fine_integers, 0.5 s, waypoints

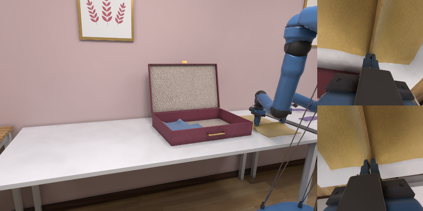R 444 -200 43, 1 0 -100, 100 1 1, 9. L 443 52 45, 2 0 -100, -100 0 -2, 4. Base. Camera -765 1233 566, 92 -30 -25, -31 -95 2
44449,-19968,4338,22061,22232,174,927,44341,5212,4456,-22176,22071,-226,439,0,0,0

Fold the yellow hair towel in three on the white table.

47728,-19948,9332,21797,21967,725,501,47536,5232,9378,-21893,21786,-631,0,-14,-20,0
